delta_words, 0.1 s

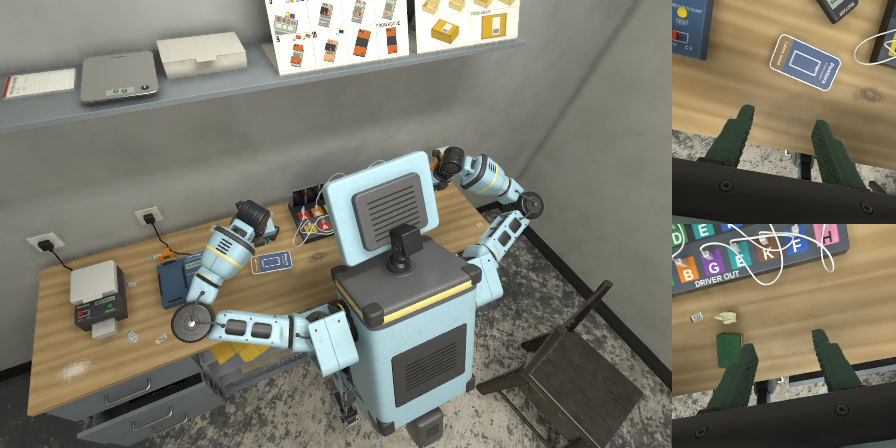R 417 932 918, -12 96 24, 91 1 40, 53. L -203 932 640, -10 97 23, 91 0 40, 55. Base. Camera 2036, 5 78 62, 100 -6 0

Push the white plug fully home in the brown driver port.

R left 6 down 12 away 8 tipaway 2 tipleft 1 close 7 L right 0 B500500500
